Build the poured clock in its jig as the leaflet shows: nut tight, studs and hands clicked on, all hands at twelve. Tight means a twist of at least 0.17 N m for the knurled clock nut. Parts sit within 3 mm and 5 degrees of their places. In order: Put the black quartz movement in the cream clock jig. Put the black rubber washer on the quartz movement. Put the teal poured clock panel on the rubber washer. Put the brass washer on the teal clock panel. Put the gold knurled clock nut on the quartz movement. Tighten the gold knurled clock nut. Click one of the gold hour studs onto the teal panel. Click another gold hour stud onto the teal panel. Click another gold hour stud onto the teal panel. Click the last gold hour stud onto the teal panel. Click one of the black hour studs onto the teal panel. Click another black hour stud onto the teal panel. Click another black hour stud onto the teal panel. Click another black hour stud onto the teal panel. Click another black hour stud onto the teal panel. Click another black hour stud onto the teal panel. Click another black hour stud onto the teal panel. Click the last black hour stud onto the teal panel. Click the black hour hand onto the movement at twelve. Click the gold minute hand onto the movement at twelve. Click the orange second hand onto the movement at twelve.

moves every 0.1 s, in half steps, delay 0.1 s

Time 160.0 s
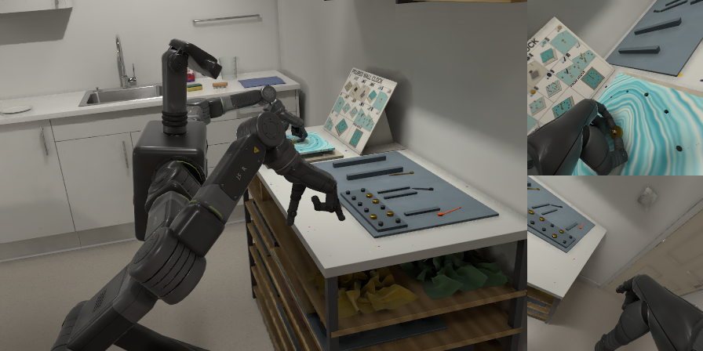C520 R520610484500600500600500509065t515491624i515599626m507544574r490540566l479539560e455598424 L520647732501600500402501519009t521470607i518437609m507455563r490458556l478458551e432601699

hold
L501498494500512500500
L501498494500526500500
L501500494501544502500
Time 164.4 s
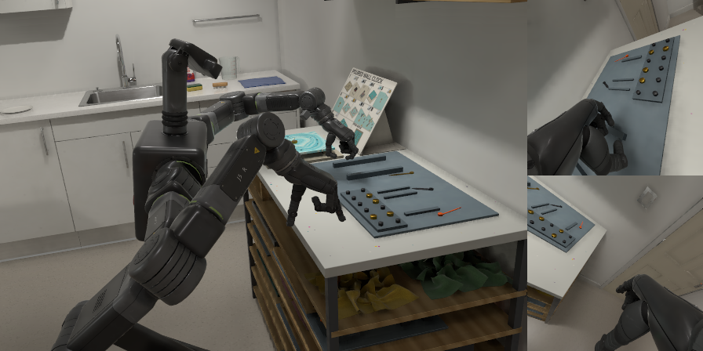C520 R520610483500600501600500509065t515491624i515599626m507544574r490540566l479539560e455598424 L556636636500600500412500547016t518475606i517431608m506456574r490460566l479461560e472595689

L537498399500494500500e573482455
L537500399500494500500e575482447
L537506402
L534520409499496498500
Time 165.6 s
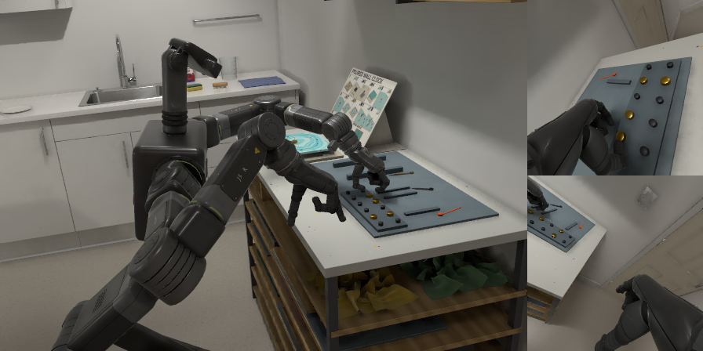C520 R520610483500600501600500509065t515491624i515599626m507544574r490540566l479539560e454598424 L570648600500600500409500541016t518475606i517431608m506456574r490460566l479461560e496597670

hold
hold
L498498504
hold
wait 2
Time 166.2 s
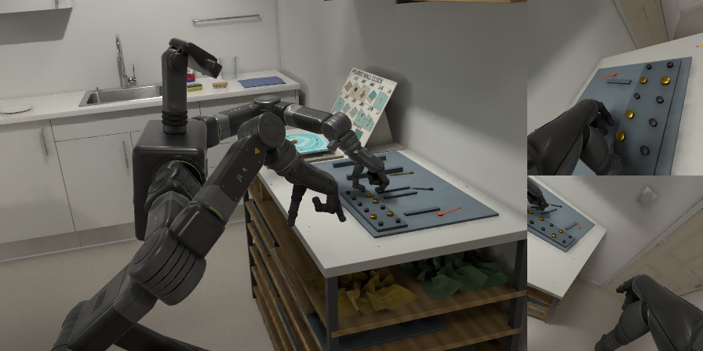C520 R520610483500600501600500509065t515491624i515599626m507544574r490540566l479539560e454598424 L570648600501600500409501541016t518475606i517431608m506456574r490460566l479461560e496597671

L498512501t499498500i500501500
L498524501t500495499i501504499m500500499r500499498l500500499
L497524502t499498499i500502499m500500501r500499500l501500500
L497516502t501495498i501505498m500500499r500500498l500500498e502500499
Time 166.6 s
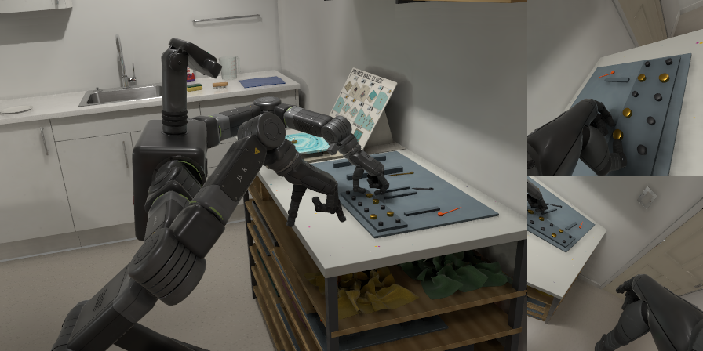C520 R520610483500600501600500509065t515491624i515599626m507544574r490540566l479539560e454598424 L570652600500600500409500541012t517472606i518433607m506456573r490460565l478461559e496598671

Lt500501501i500499501m500500501r500500501l500500501
hold
L498498501
hold
Lt500497500i500503500
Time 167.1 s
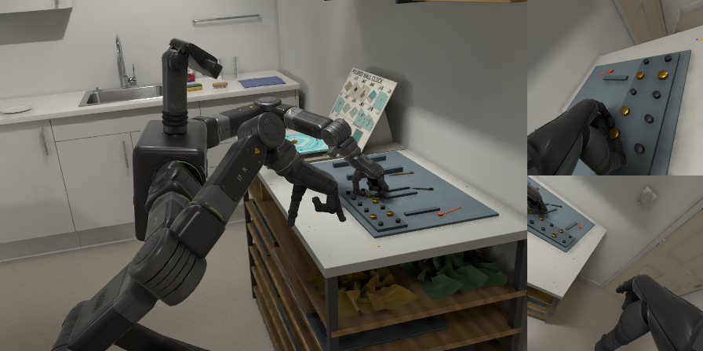C520 R520610483500600501600500509065t515491624i515599626m507544574r490540566l479539560e455598424 L570653600501600500409501541013t517473607i518433608m506456574r490459566l478461560e496598671

Lt500495500i500505500
hold
Li500505500
Lt500503500i500505500
Lt500502499i500501499
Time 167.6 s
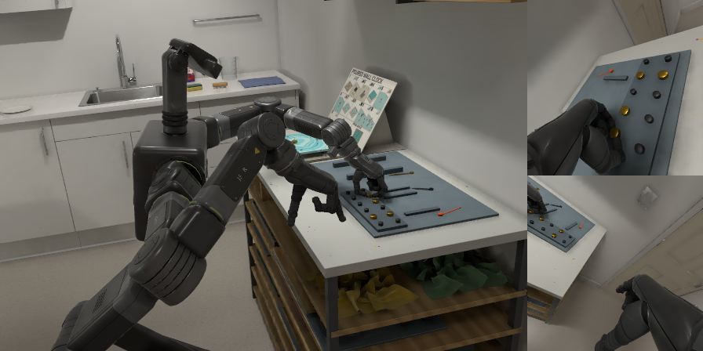C520 R520610483500600501600500509065t515491624i515599626m507544574r490540566l479539560e455598424 L570653600501600500409501541007t517469607i518438608m506456574r490459566l478461560e496598671

Lt501498498i501503498m500500499r500500499l501500498
Lt501493497i501504497m500500497r500500497
Lt501493497i501506497l501500497
L498494501t500493498i501508497m500500497r500500497l501500497
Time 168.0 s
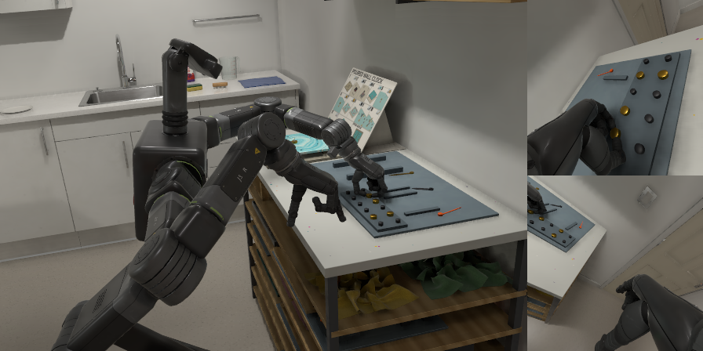C520 R520610483500600501600500509065t515491624i515599626m507544574r490540566l479539560e455598424 L570653600501600500409500541006t518469606i518439607m506456573r490459565l479461559e496598671

L498492501m500500497r500500497
L498486501m500500497r500500497l501500497
L498484501t500493497m500500497r500500497
L498482501m500500497r500500497l500500498
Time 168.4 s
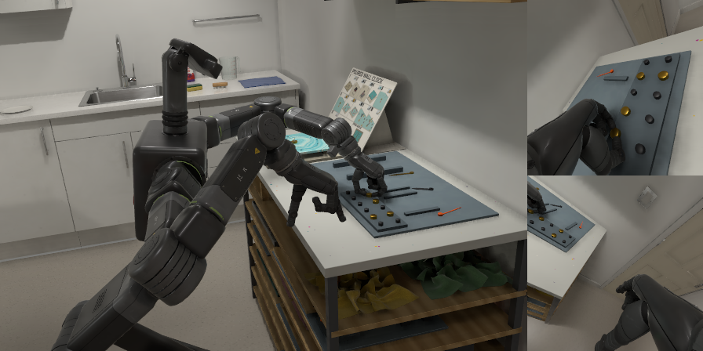C520 R520610483500600501600500509065t515491624i515599626m507544574r490540566l479539560e455598424 L570652600500600500409500541005t518469606i518440608m506456569r490460561l479461555e496598671

L498482501m500500497l500500498
L498480501m500500497r500499497l500499498
L498480501
L498486501m500499498l500499499
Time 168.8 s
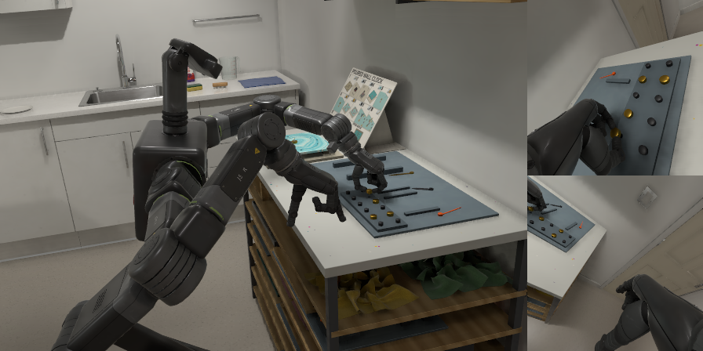C520 R520610483500600501600500509065t515491624i515599626m507544574r490540566l479539560e455598424 L570648600501600500409501541005t517468606i518439608m506456565r490459558l479460552e496596671

hold
Lr499499499l500499499
hold
L498494504
L495482510500498500500r500498499l500499500
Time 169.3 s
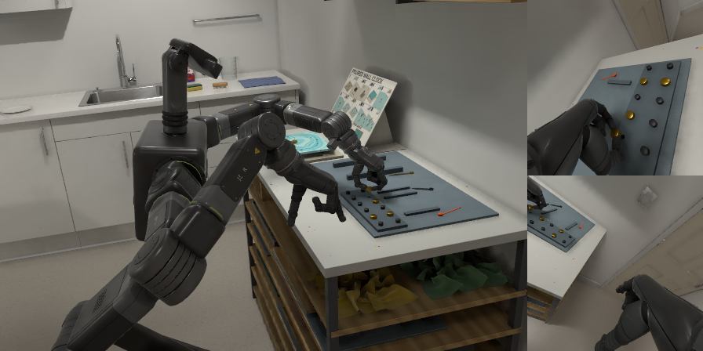C520 R520610483500600501600500509065t515491624i515599626m507544574r490540566l479539560e455598424 L570647600501600500409500541006t517468606i518439608m506455563r490458556l479459551e496596671

L491466523500496500500
L482452545500492500500
L473446568498488501500
L466460587498484501500
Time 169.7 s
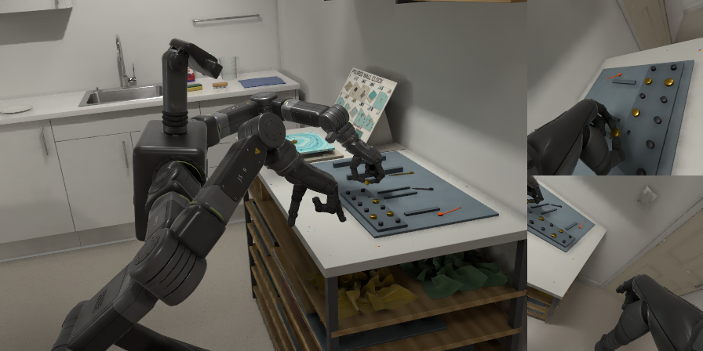C520 R520610483500600501600500509065t515491624i515599626m507544574r490540566l479539560e455598424 L568641605501600500408500538006t517468606i518439608m506455563r490457556l478458551e493594674

L463478601500480500500e434490552
L460492604500480500500
L462494606500480500500
L462498606501480502500
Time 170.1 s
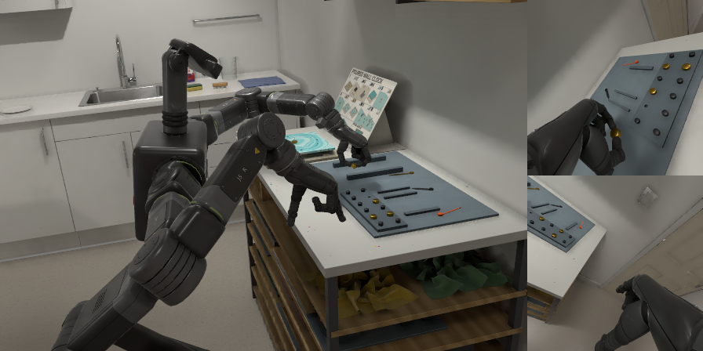C520 R520610483500600501600500509065t515491624i515599626m507544574r490540566l479539560e455598424 L561636625501600500403501525006t517468606i518439608m506455563r490457556l478458551e479592685

L462498606501480502500
L460500604501480502500
L462500603500480500500
L462498603500480500500
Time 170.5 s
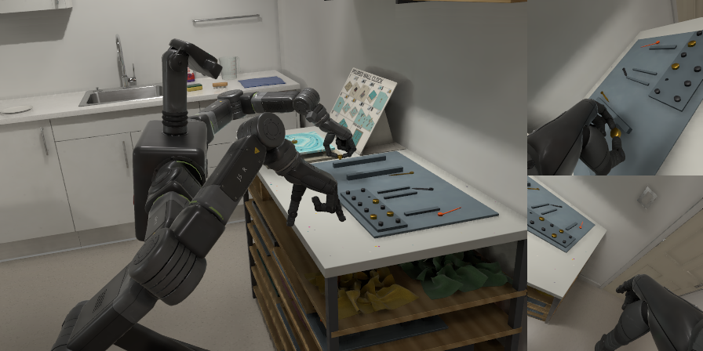C520 R520610483500600501600500509065t515491624i515599626m507544574r490540566l479539560e455598424 L553636647500600500401500511006t517468606i518439608m506455563r490457556l478458551e463595693

L462498603500480500500
L462498603501480502500
L462498603501480502500
L462498603500480500500
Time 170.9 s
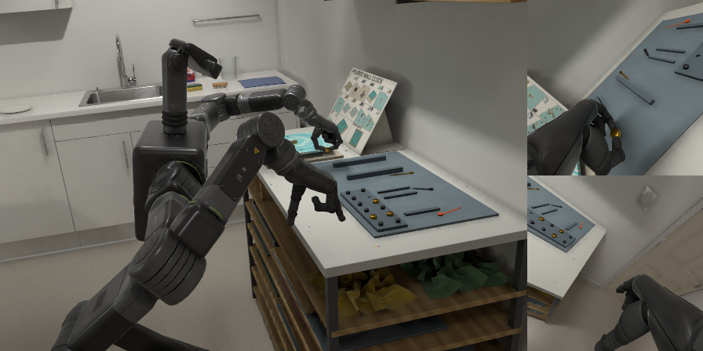C520 R520610483500600501600500509065t515491624i515599626m507544574r490540566l479539560e455598424 L545636669500600500400500496006t517468606i518439608m506455563r490457556l478458551e448598697

L462500603500480500500
L462498603500478500500
L463498605501478502500
L464498602503480501500
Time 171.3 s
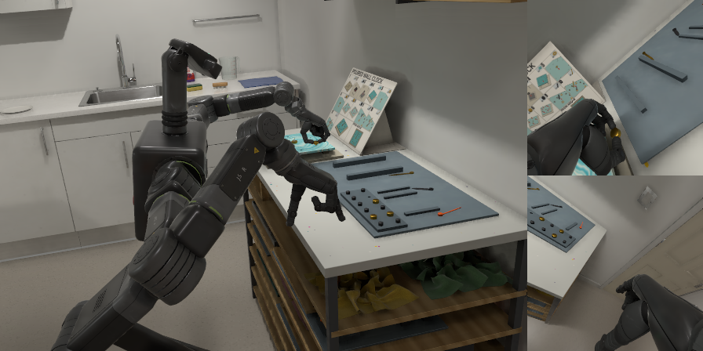C520 R520610483500600501600500509065t515491624i515599626m507544574r490540566l479539560e455598424 L537636692500600499402500481006t517468606i518439608m506455563r490457556l478458551e436599699

L462498603502480499500
L462498603500480500500
L462498603500480500500
L464498602501480502500
